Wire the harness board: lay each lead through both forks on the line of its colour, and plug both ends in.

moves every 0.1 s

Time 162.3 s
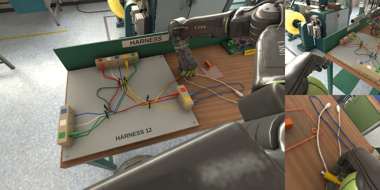C556 R554619364497600498557500418005t517532606i518561608m506543575r490540566l478539559e581540334 L359553280559580487470507405096t515512623i521394624m504394625r487393622l472396602e371526209 E477557

Rt500502500i500495500
Rt500497500i500495500
Rt500500499i500498498
Rt501510494i502490493m500500498r500500498l501500499
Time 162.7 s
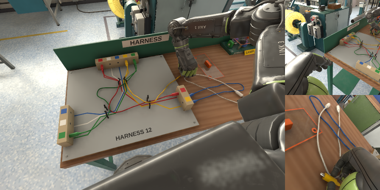C556 R554619364497600498557500418003t517532606i518556609m506543574r490540566l478539559e581540334 L359553280559580487470507405096t515512623i521394624m504394625r487393622l472396602e371526209 E477557

Rt503521489i504484488m500500497r500500497l501501497
Rt503524485i505480485m500500497
R501494499m500500497r500500497l501500497
R501487499t503525483i505478484m500500497r500500497l500500498
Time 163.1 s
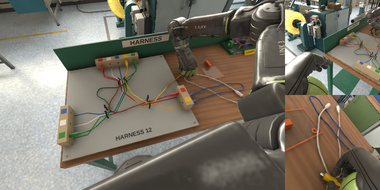C556 R554618364498600498557500418001t518533607i519556607m506543571r490540563l479540556e582539334 L359553280559580487470507405096t515512623i521394624m504394625r487393622l472396602e371526209 E477557

R501478499m500500497l500500498
R501471499t503525482m500500497r500500497l500501498
R502472499
R502477499m500500497r500501497l500501498
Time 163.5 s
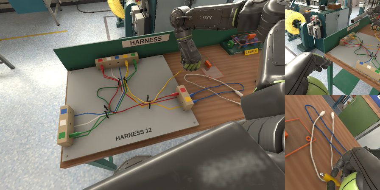C556 R554608364497600499557500418001t518534608i519556608m506544568r490540560l479540554e584535332 L359553280559580487470507405096t515512623i521394624m504394625r487393622l472396602e371526209 E477557

R501486500
Rt503525481m500500497r500501498l500501498
hold
R501499499
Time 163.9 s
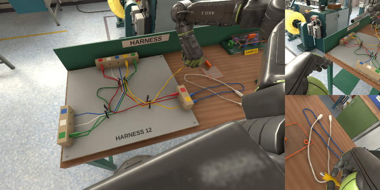C556 R554604364497600498557500418001t518534608i519556608m506544564r490541557l478541551e584534332 L359553280559580487470507405096t515512623i521394624m504394625r487393622l472396602e371526209 E477557

Rm500501498r499501499
R501496495e502496498
R500492489501501500500e506492495
R500485479502503500500
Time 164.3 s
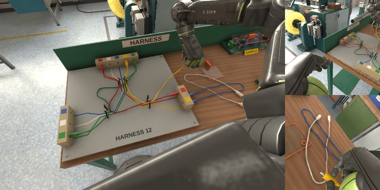C556 R553603362497600499557501418001t519534608i519556608m506545563r490542557l478542551e586532331 L359553280559580487470507405096t515512623i521394624m504394625r487393622l472396602e371526209 E477557

R500477467502504500500
R498470457502505499500
R495468449503506499500
R492469445504507499500
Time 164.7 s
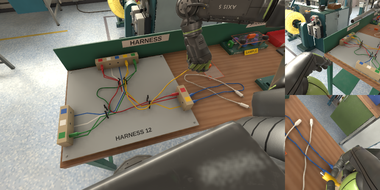C556 R552591344498600504551504414001t519534608i519556608m506545562r490542557l478542551e596529323 L359553280559580487470507405096t515512623i521394624m504394625r487393622l472396602e371526209 E477557

R489471444504508498500
R483471446503509498500e504486491
R477471449503509498500
R470469454504509498500
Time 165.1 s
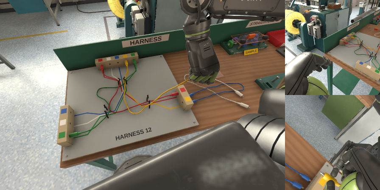C556 R544578322503599511540509409001t519534608i519556608m506545562r490542557l478542551e599523319 L359553281559580487470507405096t515512623i521394624m504394625r487393622l472396602e371526210 E477557

R464466459504509498500
R459465463503509498500e467460505
R457466467503508499500e459458502
R453467473503505500500e453460501
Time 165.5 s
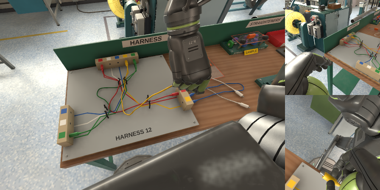C556 R527564306508598517529514405001t519534608i519556608m506545562r490542557l478542551e585507321 L359554281559580487470507405096t515512623i521394624m504394625r487393622l472396602e371526210 E477557

R449470480503503501500
R450473486503501501500
R455478491503499501500
R466483495502498502500
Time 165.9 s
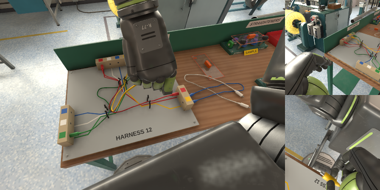C556 R506552301509597522527519406001t519534608i519556608m506545562r490542557l478542551e564494320 L359554281559580487470507405096t515512623i521394624m504394625r487393622l472396602e372526210 E477557

R478489497501499502500t502525480i505478484r500501499
R490494498
hold
hold
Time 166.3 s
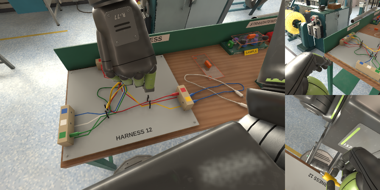C556 R500549300507597523528520406001t519534608i519556609m506545562r490543556l478542551e559492320 L360554281559580487470507405096t515512623i521394624m504394625r487393622l472396602e372526209 E477557

hold
hold
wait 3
R502500500
hold
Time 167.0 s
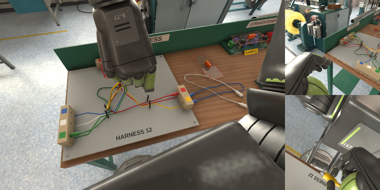C556 R500550300507597523528521406001t519534608i518556609m506545562r490543556l478542551e559493320 L360554281559580487470507405096t515512623i521394624m504394625r487393622l472396602e372526209 E477557

hold
R508500497
R515502494500499499500
R524507491499499498500e516501497
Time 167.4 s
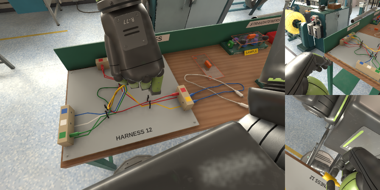C556 R503550299508597523528520406001t519534608i518556609m506545562r490543556l478542551e561493320 L360554281559580487470507405096t515512623i521394624m504394625r487393622l472396602e372526209 E477557

R530513488498499498500
R529524487498499497500
R522536488498500496500
R509547494498500496500
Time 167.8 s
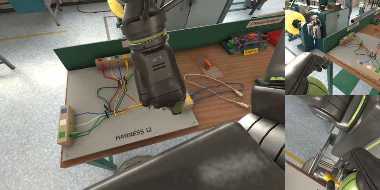C556 R514564293513597520530516406001t519534608i518556609m506545562r490543556l478542551e567496321 L359553281559580488470507405096t515512623i521394624m504394625r487393622l472396602e371526210 E477557

R497552499497500497500e476515518
R492549503498500497500
R491542505498500497500
R494529504
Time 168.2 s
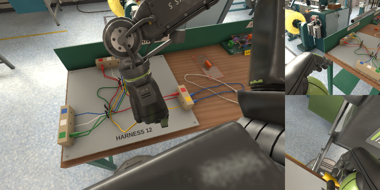C556 R511582294518597517531511406001t519534608i518556609m506545562r490543556l478542551e556503329 L359554281559580487470507405096t515512623i521394624m504394625r487393622l472396602e372526209 E477557

R497517503500500500500
R499508501
hold
Rt501525479
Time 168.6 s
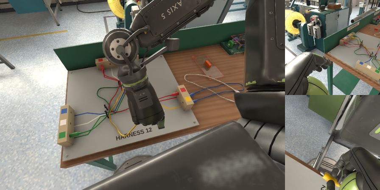C556 R510587295518597517531511406001t519534608i518556609m506545562r490543556l478542551e553506331 L360553281559580488470507405096t515512623i521394624m504394625r487393622l472396602e372526209 E477557

hold
R501499501500501500500
R498504503499501499500
R493510507498502499500
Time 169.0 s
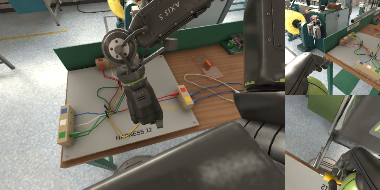C556 R509589296519597516530510405000t516537605i518558611m506545562r490543556l478542551e552507331 L360553281559580488470507405096t515512623i521394624m504394625r487393622l472396602e372526209 E477557

R485519514497503498500t503522482i506475479
R480526522496505496500
R479527530495507496500
R483524536496508497500t504521484i506474478
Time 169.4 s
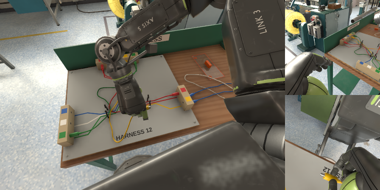C556 R501600307526596507522502402000t516537605i518558611m506545562r490543556l478542551e544516336 L360554281559580487470507405096t515512623i521394624m504394625r487393622l472396602e372526209 E477557

R496515538497507498500
R510505534499506500500
R521499526
R526499517501501500500
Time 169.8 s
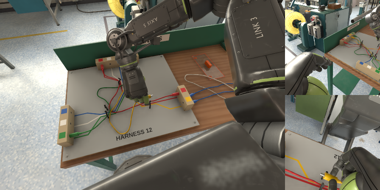C556 R505603320527596504515500401000t516537605i518558611m506545562r490543556l478542551e548522338 L360553280559580487470507405096t515512623i521394624m504394625r487393622l472396602e372526209 E477557

R524502510
R521504507500499500500t503521485i506474477e519509502
R518505505500497500500e516510502
R518506505501497500500
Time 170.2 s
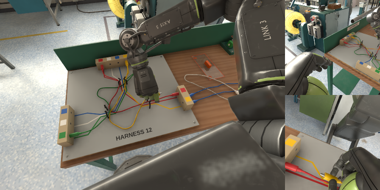C556 R514605324527596504517500401000t516537605i518558611m506545562r490543556l478542551e557525338 L359554280559580487470507405096t515512623i521394624m504394625r487393622l472396602e372526209 E477557

R518506504501496500500
R518505502500496500500e512508500
R517506501500495500500e513513501
R516508501500494500500e510511501
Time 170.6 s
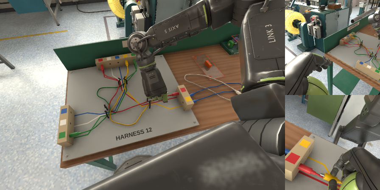C556 R521608325526596506524500403000t516537605i518558611m506545562r490543556l478542551e563528338 L359553280559580488470507405096t515512623i521394624m504394625r487393622l472396602e372526209 E477557

R515508499501494501500t503521486i506474476
R514507495502495502500
R514505489505496505500
R515502484507497509500
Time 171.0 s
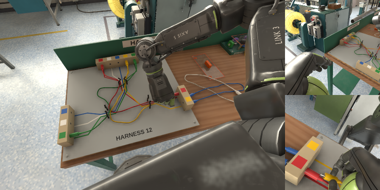C556 R526611323522597511530504405000t516536605i518558611m506545562r490543556l478542551e569529337 L359554280559580487470507405096t515512623i521394624m504394625r487393622l472396602e372526209 E477557

R515499483508497512500e538502488
R513497484507496513500e539509487
R509497489504496510500
R505498494501497507500t504521487
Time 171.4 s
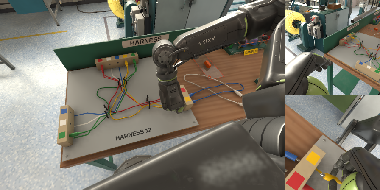C556 R530610317503598522533520408000t516536605i518558611m506545562r490543556l478542551e583531332 L359553281559580488470507405096t515512623i521394624m504394625r487393622l472396602e371526209 E477557

R501499497
hold
R501499499500500500500
hold
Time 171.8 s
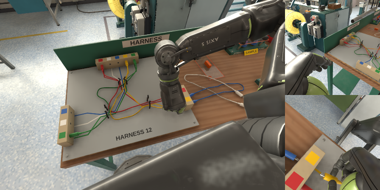C556 R530610316501598522534520408000t516535606i519557610m506545562r490543556l478542551e586532331 L359554281559580487470507405096t515512623i521394624m504394625r487393622l472396602e372526209 E477557

R503499499500501500500
R504500499500506499500
R506500499501511499500
R506500500501513499500
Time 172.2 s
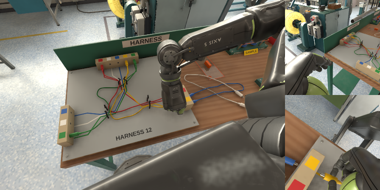C556 R532610316505597522524521405000t516535606i519557610m506545562r490543556l478542551e588532330 L359554281559580487470507405096t515512623i521394624m504394625r487393622l472396602e371526209 E477557

R506500499500513499500
R504500499500508500500
hold
hold
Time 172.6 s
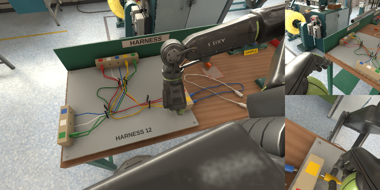C556 R532611316507597522514520403000t516535606i519557610m506545562r490543556l478542551e590533329 L359554281559580487470507405096t515512623i521394624m504394625r487393622l472396602e371526209 E477557

R503499500500500499500
R505499501
R508500502500501500500
R509500502501502500500
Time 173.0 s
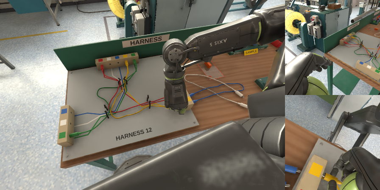C556 R534611317508597522513520403000t516535606i519557610m506545562r490543556l478542551e592533328 L359554281559580487470507405096t515512623i521394624m504394625r487393622l472396602e372526209 E477557

R510499502501504500500
R512500503500506500500t505521488i506475476
R514500504500507500500e515510490
R515501504500507499500e514511491
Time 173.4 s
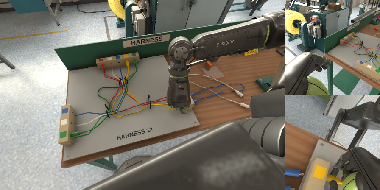C556 R538610318510597521504521402000t514536606i518557609m506545562r490543556l478542551e598535325 L360554281559580488470507405096t515512623i521394624m504394625r487393622l472396602e373526210 E477557

R515501504500506499500t507523484i506476480
R514501503500505500500
hold
R510500502
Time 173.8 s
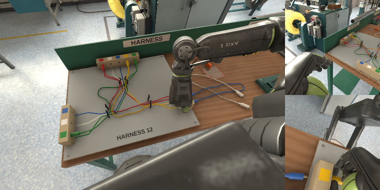C556 R540610318511597521499521402000t513536605i518557610m506545562r490543556l478542551e601537323 L360554281559580487470507405096t515512623i521394624m504394625r487393622l472396602e373526210 E477557

R509500502499500499500
hold
hold
R508500501
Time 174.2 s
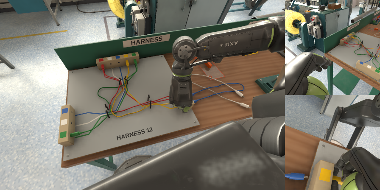C556 R540610318511597521499521402000t513537605i518557610m506545562r490543556l478542551e601537323 L360554281559580488470507405096t515512623i521394624m504394625r487393622l472396602e373526210 E477557

hold
Rt506517490i505480486
R507500501500499500500t502506497i501492496
R506500501500498500500t500499500i500501500
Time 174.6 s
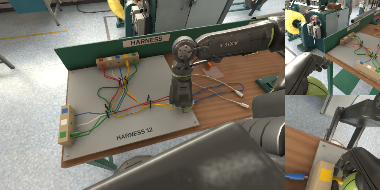C556 R540610318511597521500521402000t512537606i518558610m506545562r490543556l478542551e601537323 L360554281559580488470507405096t515512623i521394624m504394625r487393622l472396602e372526209 E477557

R504499500500497500500t501496500i500503500
R500498499500495500500t501494500i499505499
R496491499500493500500t504489502i499509498m500499505r500500503l500500503
R493484500499491501500t506489503m500498507r500499504l500499503
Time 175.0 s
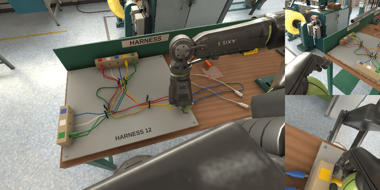C556 R538608318510597522509521403011t513529606i517565608m506544565r490543558l478541552e597536324 L359553281559580487470507405096t515512623i521394624m504394625r487393622l472396602e371526209 E477557

R491480503498486501500t506495501i500503499m500498508r500498507l501498506
R490478508498479500500t503501500i500499500m500500506
R489481513498472499500t501504499m500501505r500500503l500500503
R488486516498468499500i500498500r500500502l500500502
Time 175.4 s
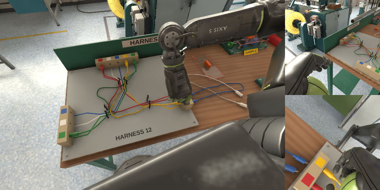C556 R533600322503598521536518409012t518527607i517566608m506543572r490541563l479540557e590531328 L359554281559580487470507405096t515512623i521394624m504394625r487393622l472396602e371526210 E477557

R488488518497465499500r500500502l500500502e471488513
R489489519497464498500e472488511
R489489519498463497500e473491510
R488489519498464498500r500499501e476491507
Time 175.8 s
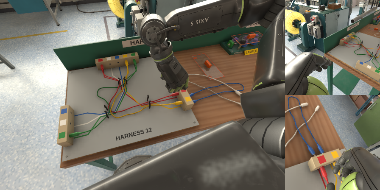C556 R527595331495599515583513445010t518529606i517565608m506543574r490541565l478540559e578527333 L359553280559580487470507405096t515512623i521394624m504394625r487393622l472396602e372526209 E477557

R489490517498467498500e478484503
R491492514499472498500e482484501
R494494510500480498500e488490501
R497496506500488499500e492491499
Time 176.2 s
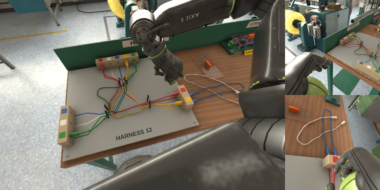C556 R523592337493599511597509479010t518529606i517565608m506543574r490540566l478540559e571521334 L359554280559580488470507405096t515512623i521394624m504394625r487393622l472396602e372526209 E477557

R500498503500494500500e496492498
hold
hold
hold
R502501497500504500500
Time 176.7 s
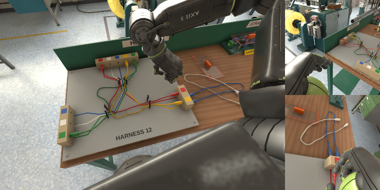C556 R523592337493599510598509482010t518529606i517565608m506543574r490540566l478540559e570519334 L359553280559580487470507405096t515512623i521394624m504394625r487393622l472396602e372526209 E477557

R503502494500509501500
R505504490501516502500
R507507487501523502500
R509509483501529503500
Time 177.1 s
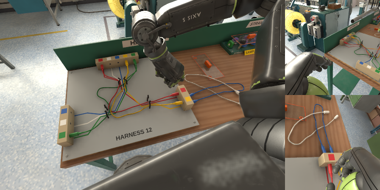C556 R524594334493599513593511465010t518529606i517565608m506543574r490540566l478540559e572521334 L359553280559580487470507405096t515512623i521394624m504394625r487393622l472396602e372526209 E477557

R510510482501532503500
R510510481501534503500
R510510480502535503500e521506493
R510510480502534502500e521505492
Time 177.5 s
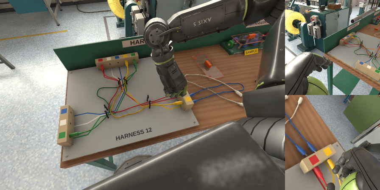C556 R528599325498598518560516421010t518529606i517565608m506543574r490540566l478540559e580524332 L359553280559580487470507405096t515512623i521394624m504394625r487393622l472396602e371526209 E477557

R509510481502533502500
R508509483502530502500
R507508486502526501500
R505505490502519500500
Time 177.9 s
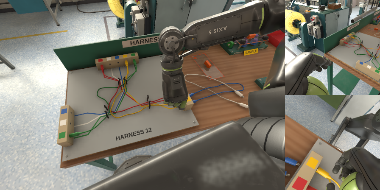C556 R531603318505598521518520404010t518529606i517565608m506543574r490540566l478540559e590528328 L359554281559580487470507405096t515512623i521394624m504394625r487393622l472396602e371526209 E477557

R504503493501512500500
hold
R502500499500501501500
hold
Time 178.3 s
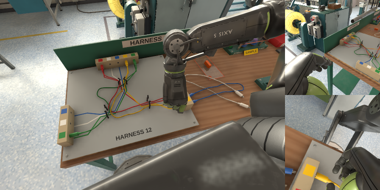C556 R532604316507597521508521402010t518529606i517565608m506543574r490540566l478540559e592529326 L359554281559580487470507405096t515512623i521394624m504394625r487393622l472396602e371526209 E477557

R501499499500500500500
hold
hold
R504503501
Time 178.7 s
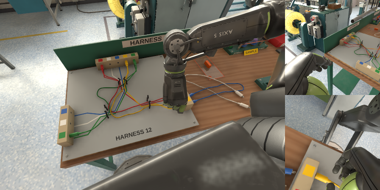C556 R532604316508597521508521402010t518529606i517565608m506543574r490540566l478540559e592529326 L359554281559580487470507405096t515512623i521394624m504394625r487393622l472396602e371526209 E477557

R506507502
R507510502500500501500e507512498
R507511502e507513498
R506510501
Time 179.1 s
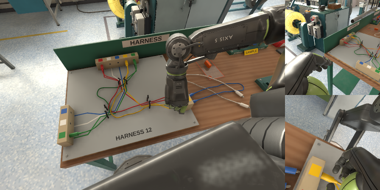C556 R534608317507598521508520402010t518529606i517565608m506543574r490540566l478540559e595533326 L359554281559580487470507405096t515512623i521394624m504394625r487393622l472396602e371526209 E477557

R503508501
R501506500
R501503499
hold
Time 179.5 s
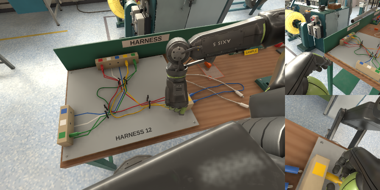C556 R535611318507598521508521402010t518529606i517565608m506543574r490540566l478540559e595534326 L359554281559580487470507405096t515512623i521394624m504394625r487393622l472396602e371526209 E477557

hold
Rt500505500i501495500
R501500500
Ri501495500
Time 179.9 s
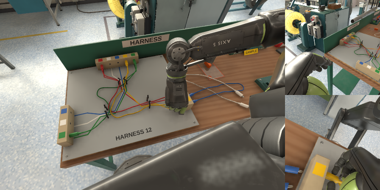C556 R535611318507598521508521402004t518533606i518561608m506543574r490540566l478540559e595534326 L359554281559580487470507405096t515512623i521394624m504394625r487393622l472396602e371526209 E477557

Ri500495500
Rt500501500i500495500
Rt500498500i500499499
Rt501507495i502491494m500500499r500500499l501500499
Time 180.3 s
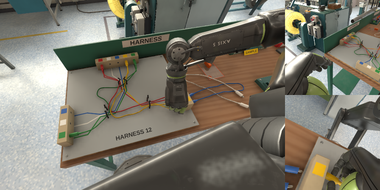C556 R535611318507598521508521402003t518533607i518558609m506543574r490540566l478540559e595534326 L359554281559580487470507405096t515512623i521394624m504394625r487393622l472396602e371526210 E477557

Rt502516490i504484488m500500497r500500497l501500497
Rt503522486i505479485
Rm500500497r500500497
Rt503522487i505479486m500500497r500500497l500500498
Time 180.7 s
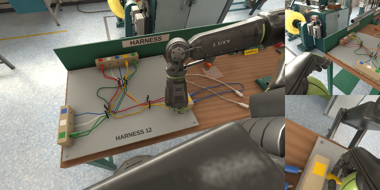C556 R535611318507597521508521402000t518536605i519557607m507544570r490540563l479540556e595534326 L359554281559580487470507405096t515512623i521394624m504394625r487393622l472396602e371526209 E477557

Rm500500497l500500498
R502500499m500500497r500500497l500501498
Ri505479484m500500497r500501497l501501498
hold
Rm500500497r500501497l500501498
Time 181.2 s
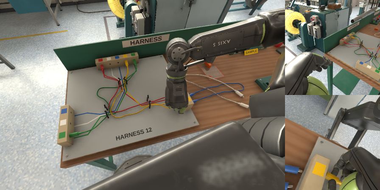C556 R535611318507597521508521402000t518536605i519557607m507544566r490540559l479541553e595534326 L359554281559580487470507405096t515512623i521394624m504394625r487393622l472396602e372526209 E477557

hold
hold
R503500500m500501498r500501499l500500499
R504500500
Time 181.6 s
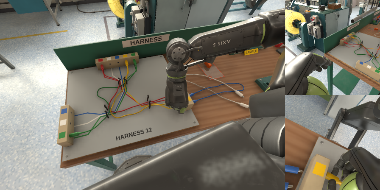C556 R535611318507598521508521402000t517536605i519557608m507544563r490541557l478541552e595534326 L359554281559580487470507405096t515512623i521394624m504394625r487393622l472396602e372526209 E477557

R507500501501502500500
R510500502501504500500r499501499
R513500503500505500500
R515501503500505500500e512508491
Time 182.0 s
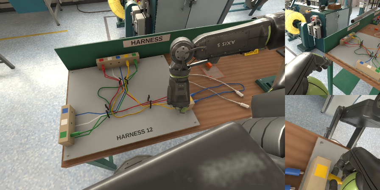C556 R537611318508597521502521402000t515537605i518557608m507545563r490542556l478541551e599535324 L360554281559580488470507405096t515512623i521394624m504394625r487393622l472396602e373526210 E477557

R516501504500504500500e512510491
R516501505500503500500e510509492
R515500504500502500500
R513500503
